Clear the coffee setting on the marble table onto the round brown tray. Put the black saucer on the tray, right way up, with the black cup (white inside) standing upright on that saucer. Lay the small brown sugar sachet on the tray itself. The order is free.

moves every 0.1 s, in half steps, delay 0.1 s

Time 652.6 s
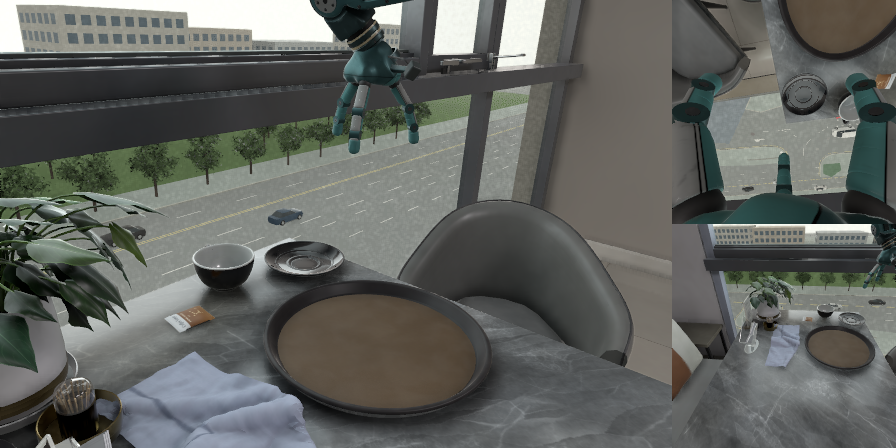C522 R516546471500600500402500480148t500416653i573542653m427542653e553468437

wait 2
R494500499497494502500
R485500495494488506500
R477502491491480508500
R469500489487470513500
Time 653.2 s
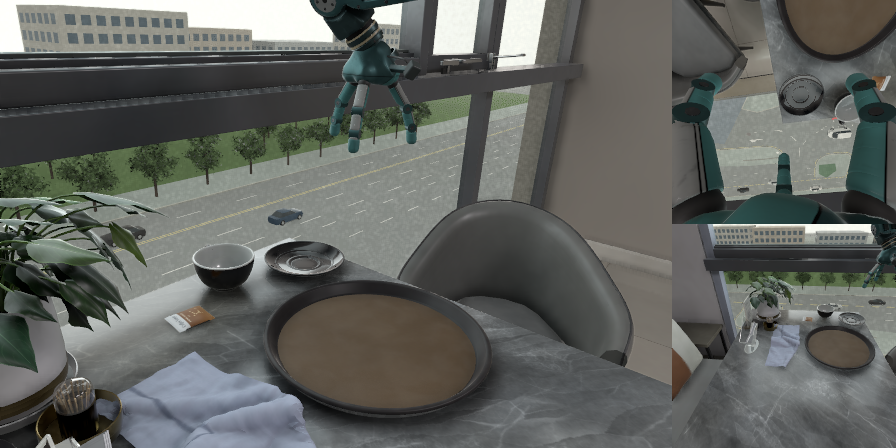C522 R514546471498600498403498476148t500416653i573542653m427542653e553469437

R462500486484462515500
R457494485485454517500
R456494483485446517500e501518494
R455488486486438519500e502514496
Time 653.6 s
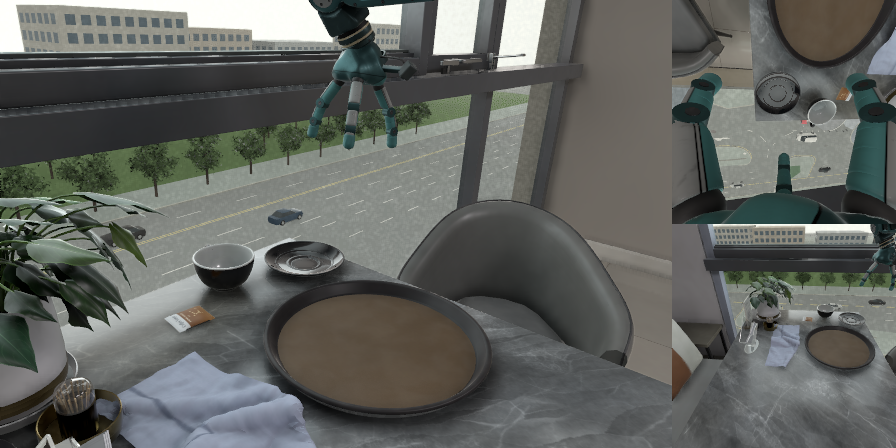C522 R507546467491599486413485453148t500416653i573542653m427542653e554472437

R458488487489432519500e504522495
R460484490491428520500e506520494
R467484493496424517500e506524494
R471482500503422515500e506528494
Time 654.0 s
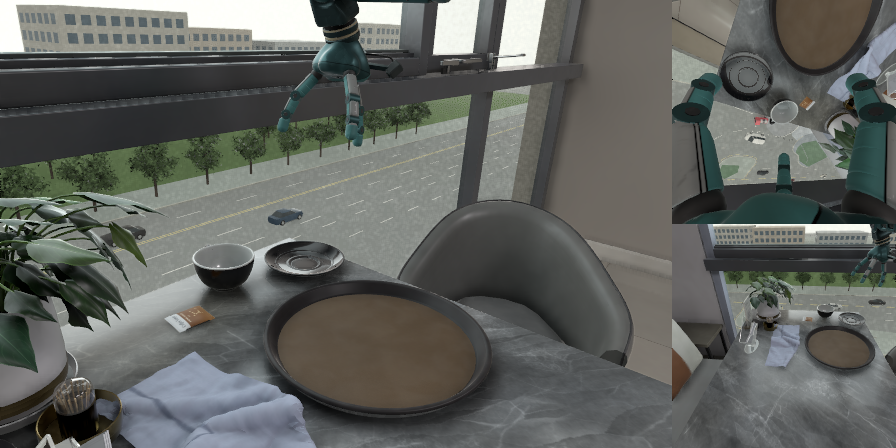C522 R498543464488595472447470421148t500416653i573542653m427542653e554475436

R473480506507422515500
R477482512513424513500
R481480519518428510500
R484480523522434507500
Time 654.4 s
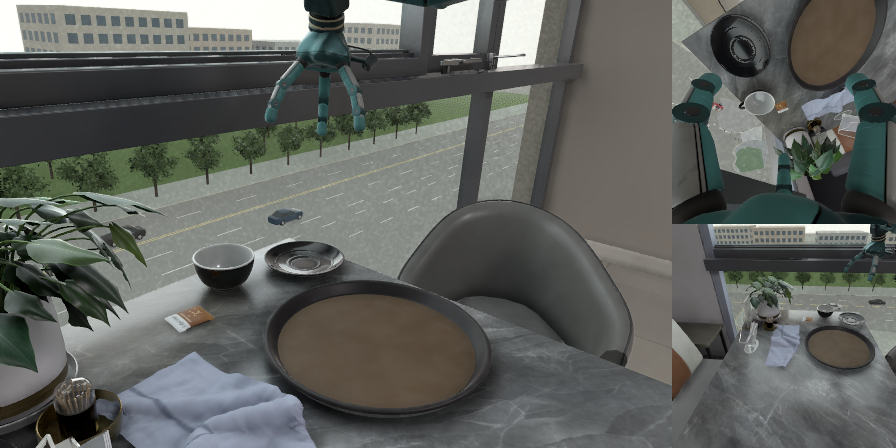C522 R492539465495596471501471404148t500416653i573542653m427542653e554480435

R483478525523440506500
R485480524523446506500
R485480524522454505500
R488482522521464503500
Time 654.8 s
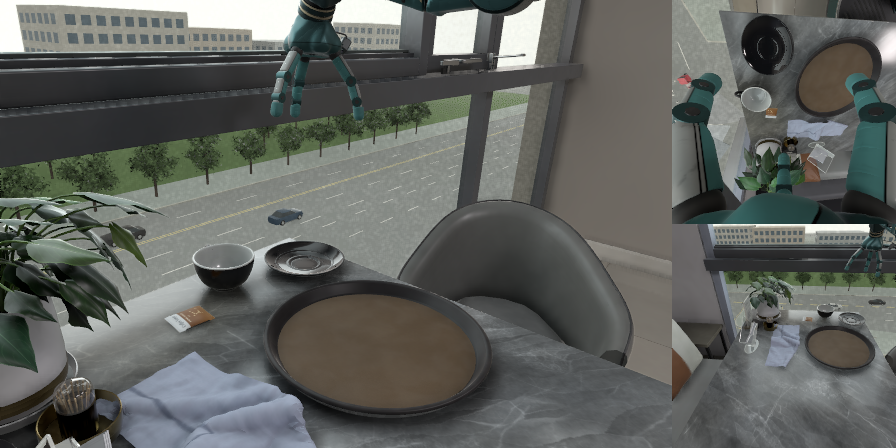C522 R489534471500599486544487411148t500416653i573542653m427542653e555484433

R490484518517472501500
R494490513513480501500
R495494508508488502500
hold
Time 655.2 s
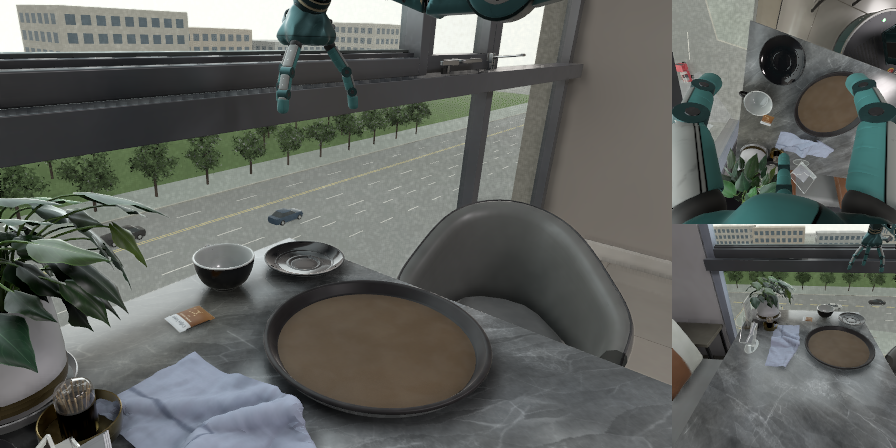C522 R487531475500600499563499422148t500416653i573542653m427542653e556486433

R500498500500500500500
hold
R500500500
hold
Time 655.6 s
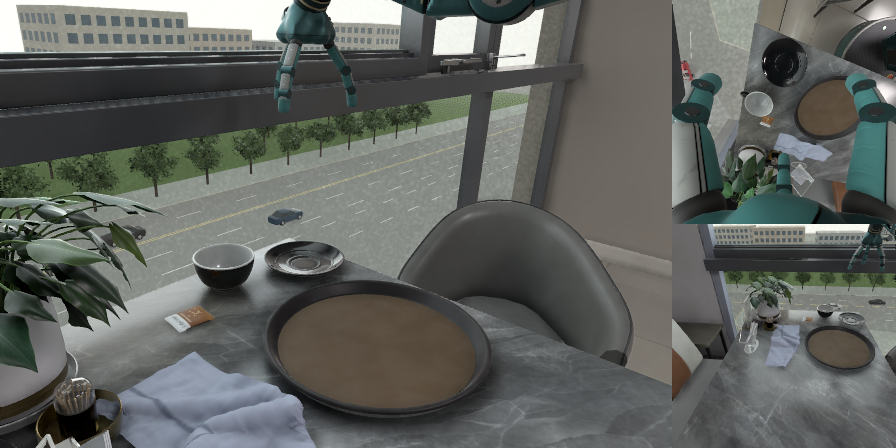C522 R487531475500600500564500423148t500416653i573542653m427542653e556487433

R500504500
R500512500e500512500
R500522500e500524500
R502532499e500534500
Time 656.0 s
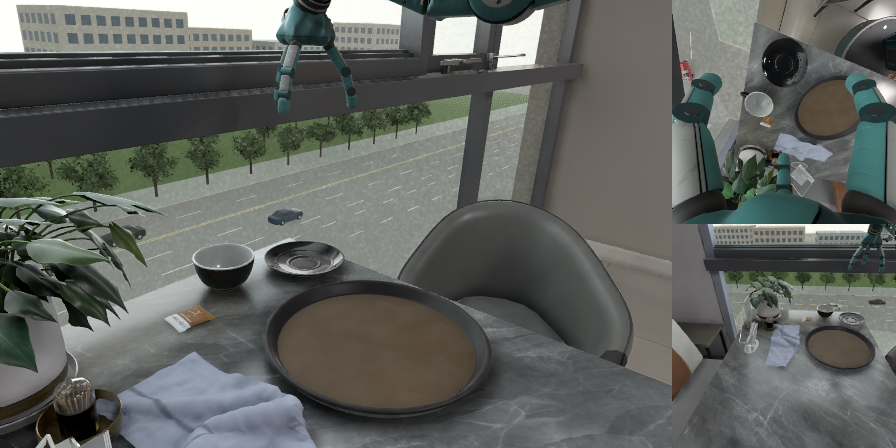C522 R487532475500600500564500423148t500416653i573542653m427542653e556488433

R500536500e500538500
R500546500e500544500
R500554500e500548500
R500552500e502548499
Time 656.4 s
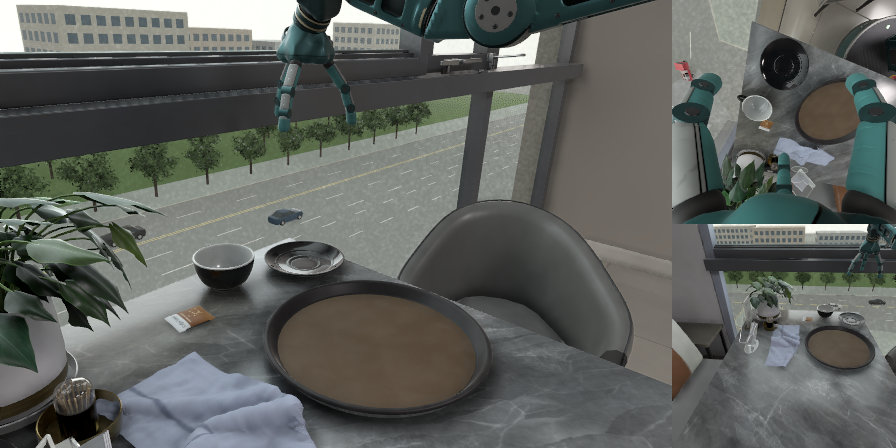C522 R487540475500600500564500423148t500416653i573542653m427542653e556496433

R500550500e502546499
R500546500e500544500
R500540500e500542500
R500540500e500544500
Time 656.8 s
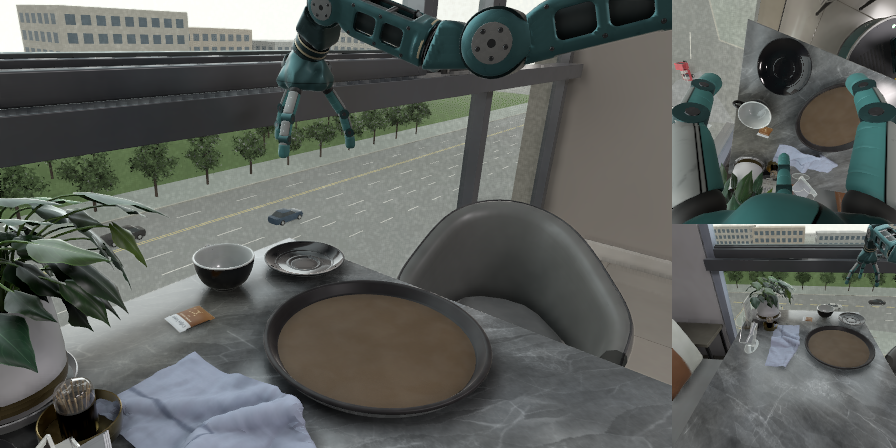C522 R487551475500600500564500423148t500416653i573542653m427542653e556505433

R500544500e500546500
R502546499e500546500
R500542500e500542500
R499542498e500542500
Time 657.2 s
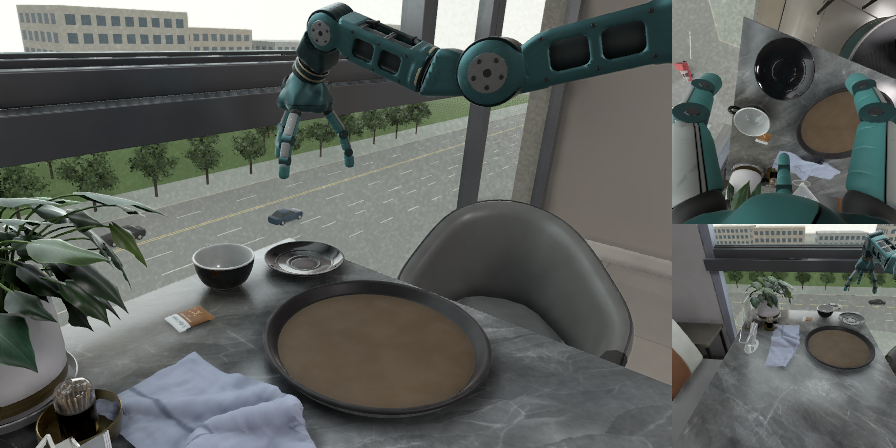C522 R487559475500600500564500423148t500416653i573542653m427542653e556515433

R499542498e500544500
R500544500e500546500
R500544500e500546500
R500546500e500546500
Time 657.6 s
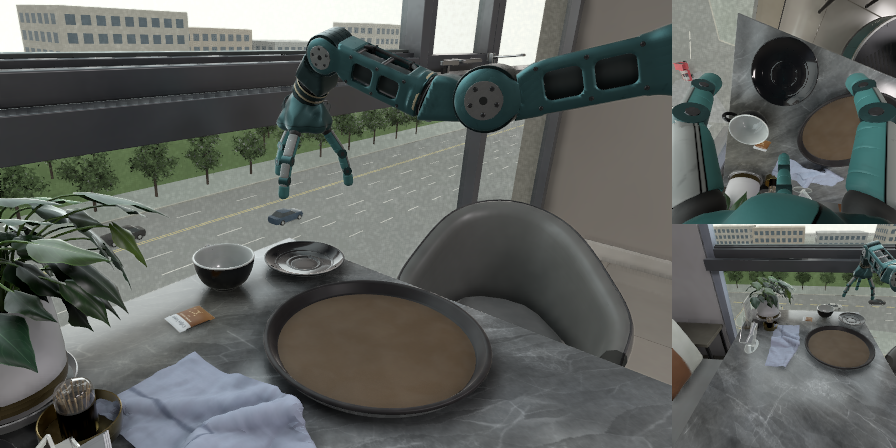C522 R487569475500600500564500423148t500416653i573542653m427542653e556524433

R500546500e500546500
R500548500e500548500
R500546500e500548500
R502546499e500548500
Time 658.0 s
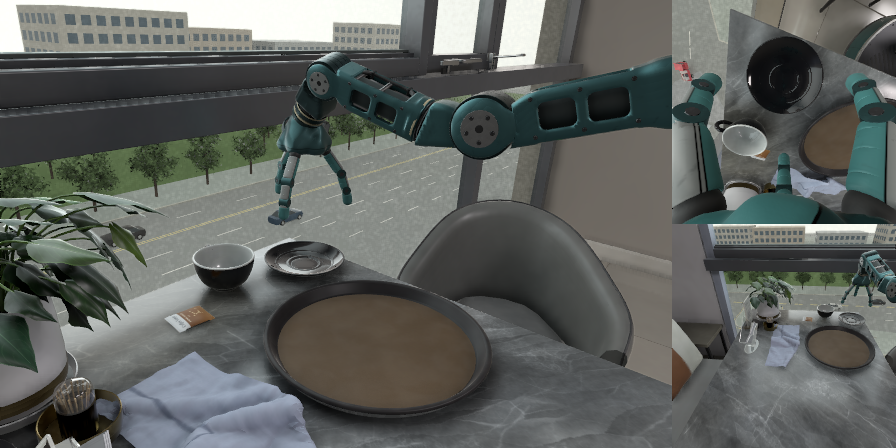C522 R487579475500600500564500423148t500416653i573542653m427542653e556533433

R500546500e500546500
R500544500e500546500
R500546500e500546500
R500544500e500546500
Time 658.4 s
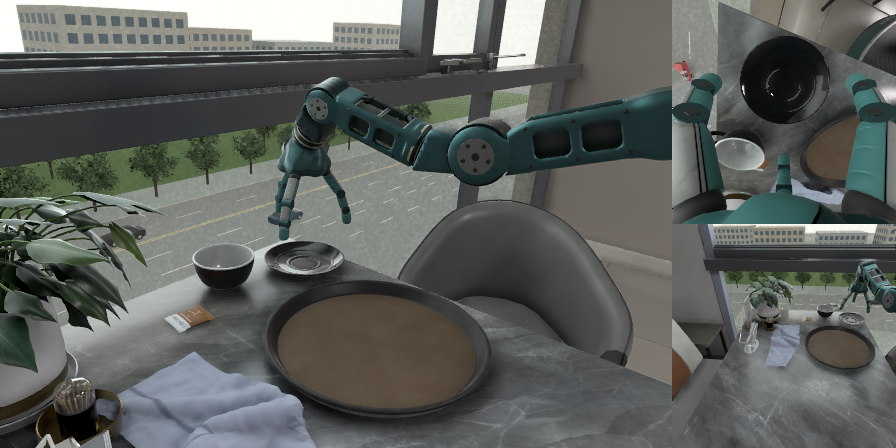C522 R487589475500600500564500423148t500416653i573542653m427542653e556543433

R500544500e500546500
R500538500e500544500
R500530500e500538500
R500520500e500526500
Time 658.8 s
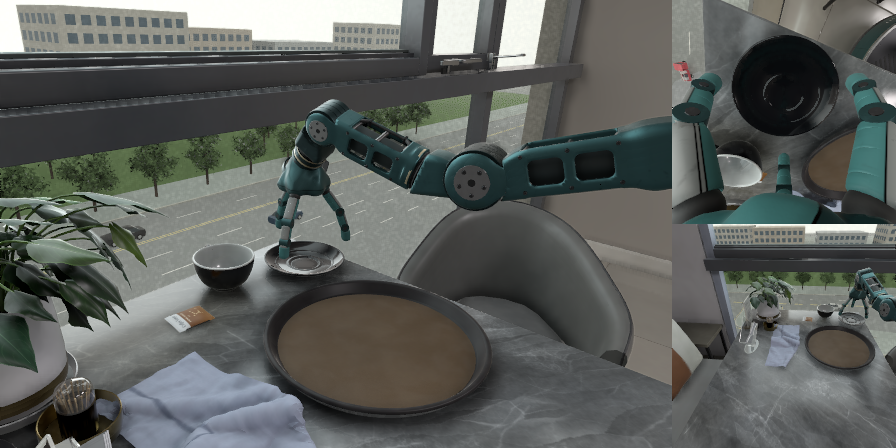C522 R487598475500600500564500423148t500416653i573542653m427542653e556553433

R500512500
hold
hold
hold
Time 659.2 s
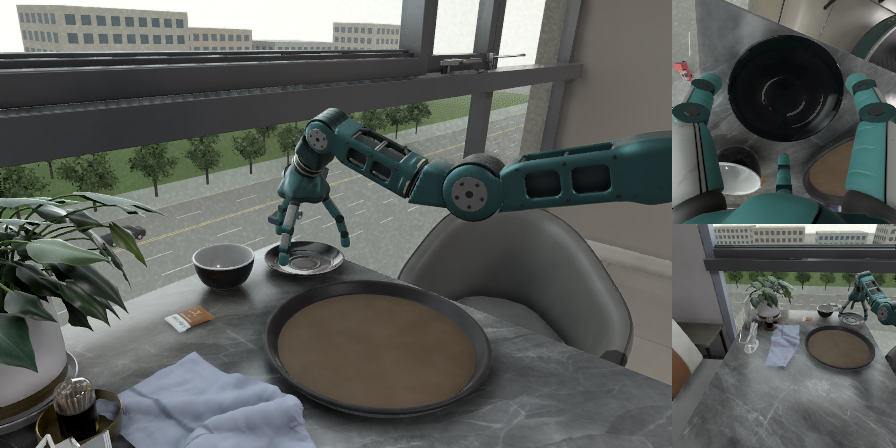C522 R487600475500600500564500423148t500416653i573542653m427542653e556556433

hold
Rt500496498i503502498m497502498
Rt500489493i510506494m490506494
Rt500481488i517510489m483510489
Rt500481486i518511487m482511487
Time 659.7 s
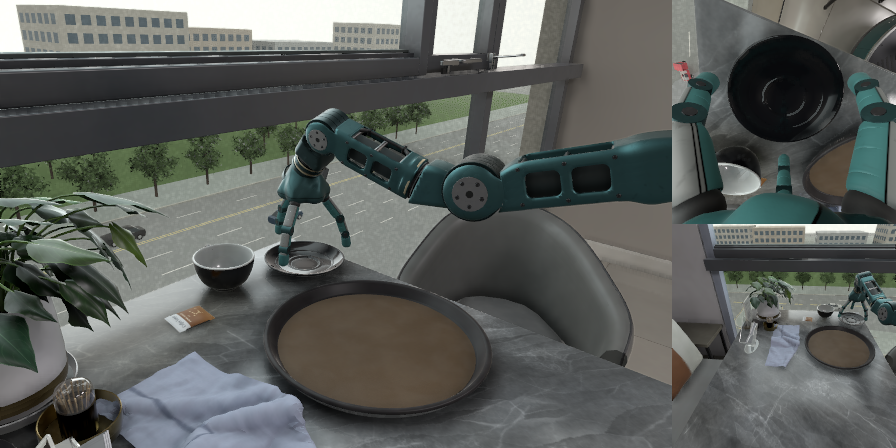C522 R487600475500600500564500423148t500412650i576544651m424544651e556556433

Rt500486489
Ri507504494m493504494
hold
Rt500500499
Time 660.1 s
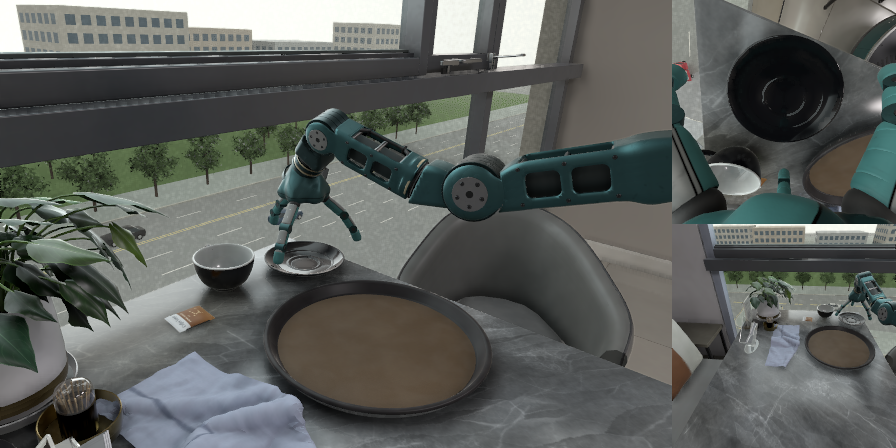C522 R487600475500600500564500423148t500392636i593554639m407554639e556556433

Rt500506505i499499501m501499501
R502492499t500510509i493496504m507496504
R503486498t500511509i489494507m511494507
R506496498t500501500i498499501m502499501
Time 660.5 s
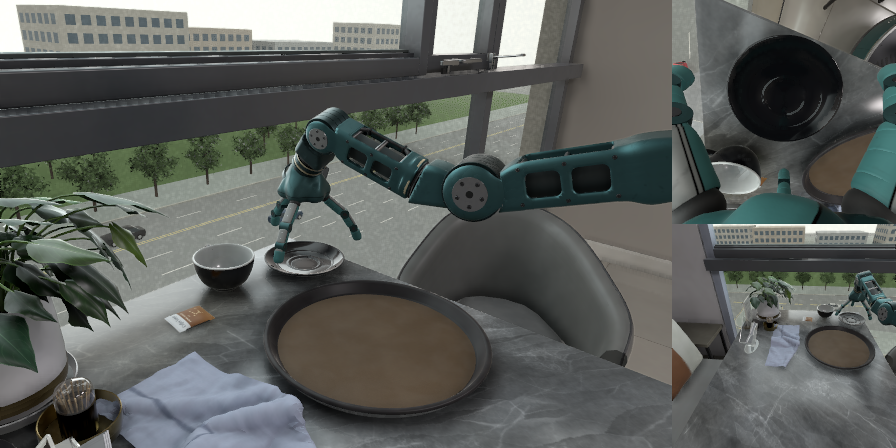C522 R487599475500600500564500423148t500398642i590552640m410552640e556556433

R506518498t500508503i490494505m510494505
R503538501t500503502i497498503m503498503
R500548500t500503502i492495505m508495505
R500546500t500508503i485491507m515491507
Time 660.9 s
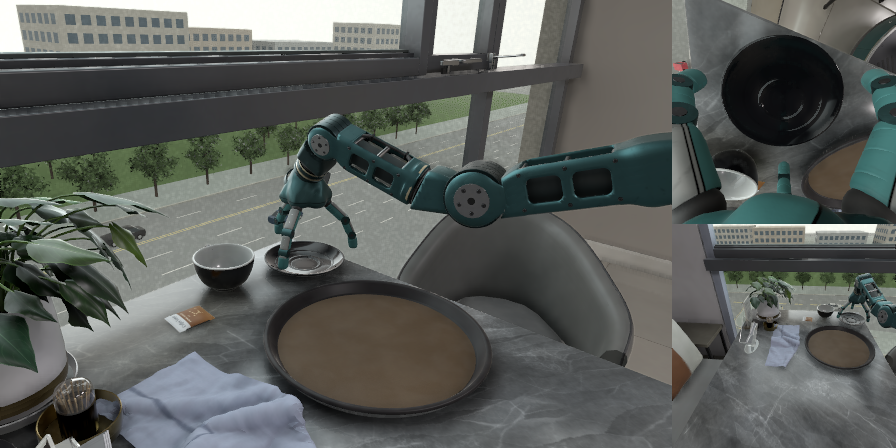C522 R488604475500600500564500423148t500405645i583548645m417548645e557558432

R500538500t500500501i499499501m501499501
R500526500t500500501i502501500m498501500
R502520499t500499501
R500510500
